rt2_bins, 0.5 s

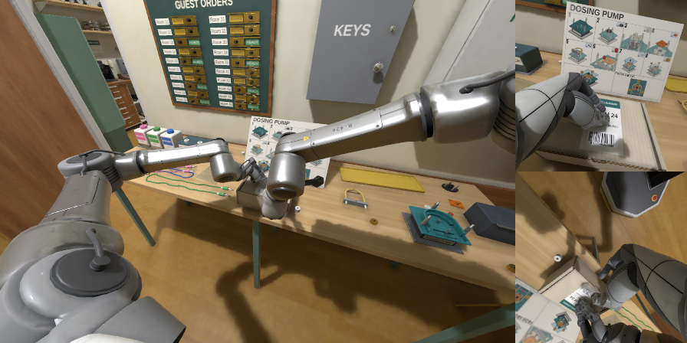R 527 184 951, 79 42 -45, -47 -6 -88, 20, tips 14 25 134, 17 75 136, 7 47 80, -11 43 71. L 642 268 899, 31 -59 -74, -86 -50 4, 0, tips 17 -40 135, 17 -63 136, 7 -47 80, -11 -44 71. Base. Head 27 36. Camera 132 43 1363, 72 37 -59, 46 -89 0

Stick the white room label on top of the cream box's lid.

0 126 98 148 128 128 128 206 128 128 128 128 128 128 128 128 128 128 128 128 127 128 123 128 128 128 254 128 128 128 128 128 128 128 128 128 128 128 128 128 128 128 128 128
